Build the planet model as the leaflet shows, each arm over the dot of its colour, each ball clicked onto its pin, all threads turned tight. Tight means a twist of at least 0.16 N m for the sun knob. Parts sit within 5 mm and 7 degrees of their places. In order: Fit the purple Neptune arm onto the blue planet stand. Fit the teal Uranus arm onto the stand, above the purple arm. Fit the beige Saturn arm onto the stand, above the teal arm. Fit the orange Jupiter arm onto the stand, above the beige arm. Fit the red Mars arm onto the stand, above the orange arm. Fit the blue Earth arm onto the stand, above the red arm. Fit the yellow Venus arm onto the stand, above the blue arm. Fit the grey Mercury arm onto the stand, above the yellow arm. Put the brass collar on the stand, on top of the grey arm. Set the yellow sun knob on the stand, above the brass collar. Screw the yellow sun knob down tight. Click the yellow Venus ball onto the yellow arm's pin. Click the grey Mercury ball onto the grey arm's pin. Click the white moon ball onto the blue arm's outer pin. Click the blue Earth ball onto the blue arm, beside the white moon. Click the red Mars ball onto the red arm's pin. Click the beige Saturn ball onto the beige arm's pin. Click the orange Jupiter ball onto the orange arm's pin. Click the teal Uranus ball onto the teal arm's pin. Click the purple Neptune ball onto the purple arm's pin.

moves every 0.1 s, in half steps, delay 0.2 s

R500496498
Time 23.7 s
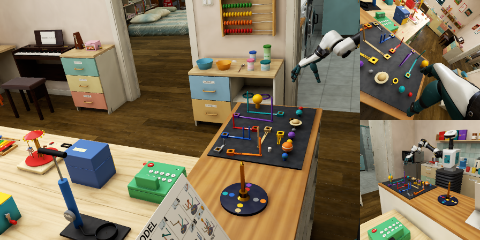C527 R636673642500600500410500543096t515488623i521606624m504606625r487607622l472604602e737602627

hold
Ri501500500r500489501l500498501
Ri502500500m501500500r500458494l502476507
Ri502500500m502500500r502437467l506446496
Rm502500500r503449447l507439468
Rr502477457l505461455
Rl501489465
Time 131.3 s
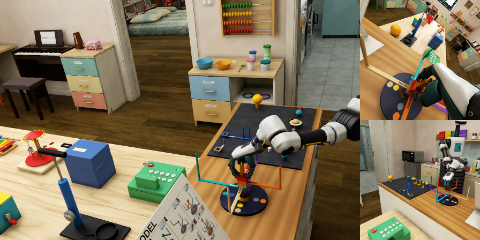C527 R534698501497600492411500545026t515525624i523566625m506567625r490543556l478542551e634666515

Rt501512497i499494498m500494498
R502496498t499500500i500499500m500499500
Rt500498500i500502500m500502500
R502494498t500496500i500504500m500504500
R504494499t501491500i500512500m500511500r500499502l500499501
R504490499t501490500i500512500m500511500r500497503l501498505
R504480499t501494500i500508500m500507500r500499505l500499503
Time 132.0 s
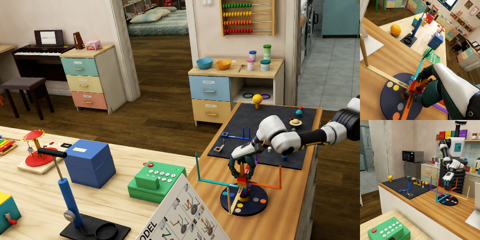C527 R534698501497600492411501545031t514522624i523569626m506569625r490543556l478542551e634665515

R502464498t500498500r500499503l501499505
R500436498r499501505l501499504
R502414500r500499505
R502404502l500499502
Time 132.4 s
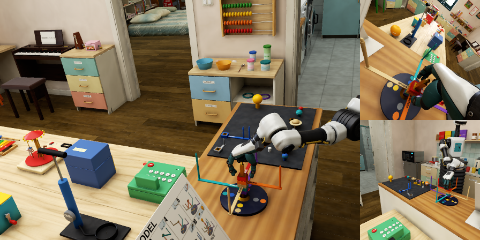C527 R534693500497600492411500545050t515514624i523580626m506579625r490541561l478540556e633664514

R501410508502502500500r500500502
R491430527502510500500r500500501l500500501
R480452551502520500500
R474476585500530498500
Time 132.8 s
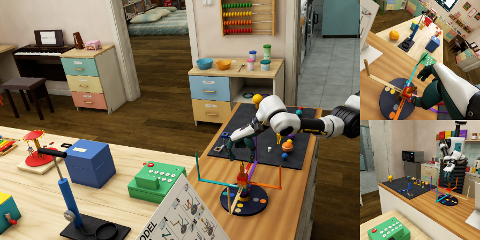C527 R534678501496600492411500545050t515514624i523580626m506579625r490540565l479539559e630660513

R476494609500538498500
R487510624502544498500
R505520627502546500500
R524526622502544498500
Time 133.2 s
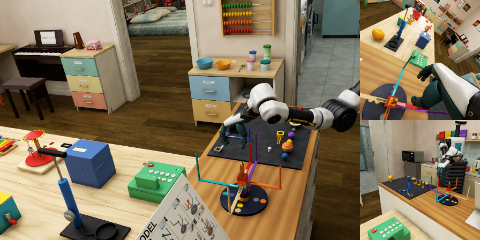C527 R529672517496600494421501561050t515514624i523580626m506579625r490540566l479539560e623656520

R539528621502542498500
R552530615502540498500
R563530611502538498500
R569528600502534498500
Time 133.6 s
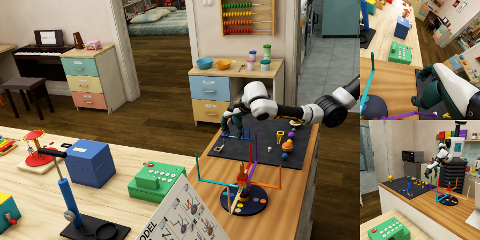C527 R533678542495600496443500582050t515514624i523580626m506579625r490540566l479539560e623660534

R571526590502532498500
R566522573500526498500
R553516554500520498500
R538510535500512498500
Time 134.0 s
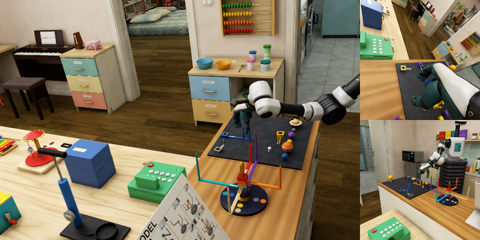C527 R546684563495600499466500594050t515514624i523580626m506579625r490540566l479539560e631667551

R525504521500508498500
R513500508
hold
hold
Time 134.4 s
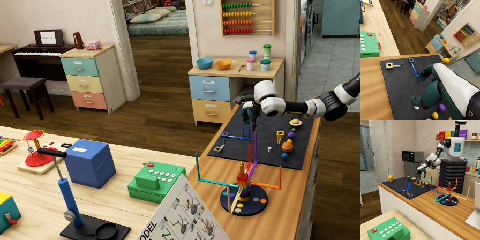C527 R554687572496600499476500597050t515514624i523580626m506579625r490540566l479539560e636669561

hold
B503499503
B511496510
B521492520
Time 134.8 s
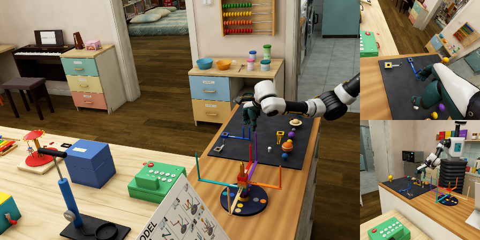C527 R555688572496600499476500597050t515514624i523580626m506579625r490540566l479539560e637669562

B530489528
B537486534
B540485537
B538486536
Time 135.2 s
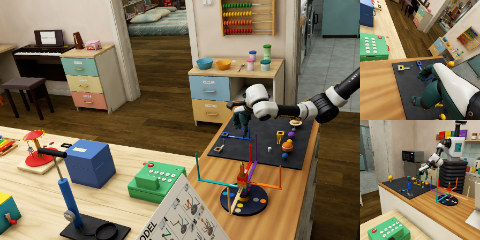C527 R537688559496600499469500595050t515514624i523580626m506579625r490540566l479539560e619669554

B531489530
B522492521
B511496511
hold
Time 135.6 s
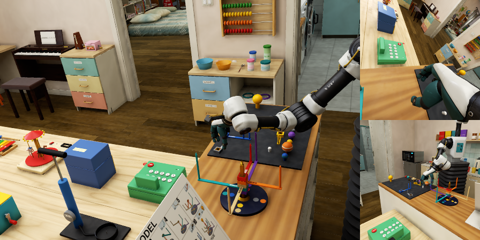C527 R517688543497600499461500592050t515514624i523580626m506579625r490540566l479539560e603669546

hold
hold
hold
hold
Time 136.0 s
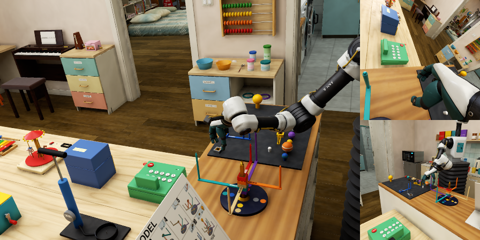C527 R518687541496600498460500591050t515514624i523580626m506579625r490540566l479539560e599669545

hold
hold
hold
R504494513500504500500
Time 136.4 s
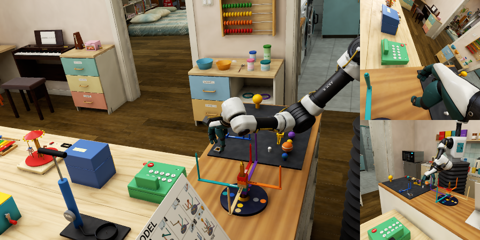C527 R516688541496600498460500591050t515514624i523580626m506579625r490540566l479539560e599669544

R501496529500508500500
R498498557500518500500
R499498581500526498500
R501498606500534498500
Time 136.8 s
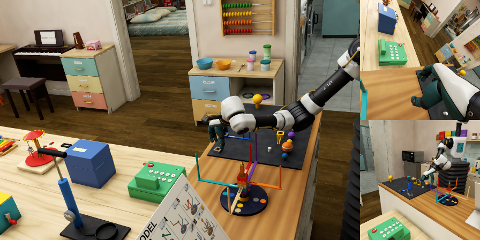C527 R516688546496600499465500594050t515514624i523580626m506579625r490540566l479539560e598668549

R506502621500538498500
R511506628500542498500
R517508629500542498500
R522514626502542498500
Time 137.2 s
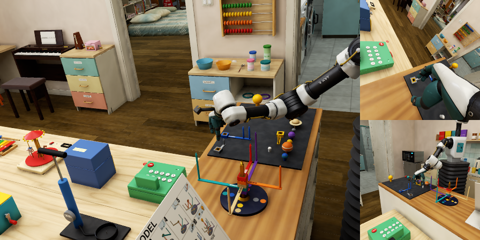C527 R517689570498600499490501600050t515514624i523580626m506579625r490540566l479539560e597660565

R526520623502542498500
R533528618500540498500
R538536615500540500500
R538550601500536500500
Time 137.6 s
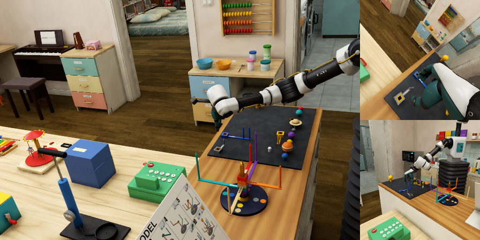C527 R521693592499600500516500599050t515514624i523580626m506579625r490540566l479539560e598653576

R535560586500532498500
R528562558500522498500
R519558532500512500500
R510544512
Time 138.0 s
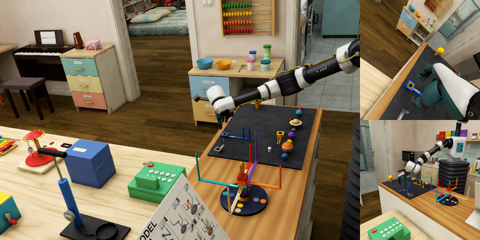C527 R529706613500600500541500591050t515514624i523580626m506579625r490540566l479539560e600649582

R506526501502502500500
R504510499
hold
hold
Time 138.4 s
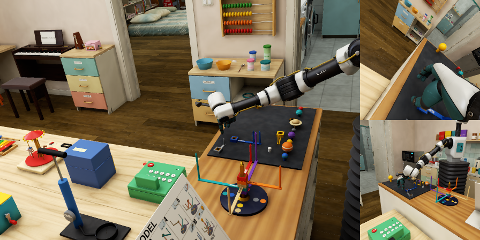C527 R530713615500600500543500590050t515514624i523580626m506579625r490540566l479539560e600652578

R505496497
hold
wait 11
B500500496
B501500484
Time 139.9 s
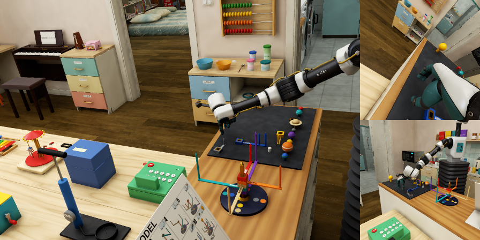C527 R530713615500600500543500590050t515514624i523580626m506579625r490540566l479539560e599652578

B501500467
B501499451
B502499440
R505494497 B503500434
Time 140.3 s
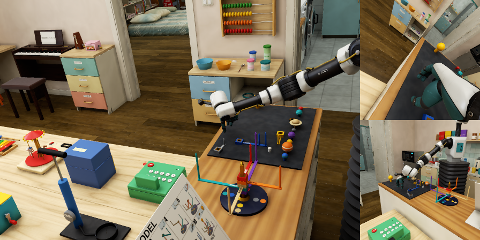C527 R535713622500600500548500588050t515514624i523580626m506579625r490540566l479539560e603653581

B503501433
B503501439
B502501450
R503492484 B501500464
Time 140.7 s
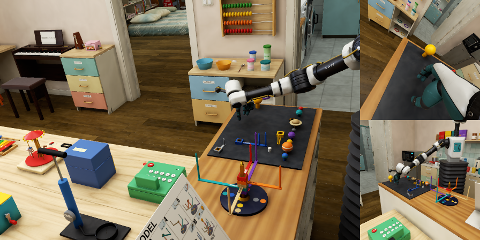C527 R561714648500600500563500578050t515514624i523580626m506579625r490540566l479539560e620653595

R504492487 B500500481
hold
R503496492
hold
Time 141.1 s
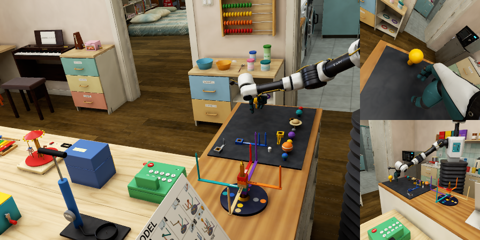C527 R578713659500600500571500570050t515514624i523580626m506579625r490540566l479539560e632653601

hold
hold
R496494491500494500500
R488494490500486500500
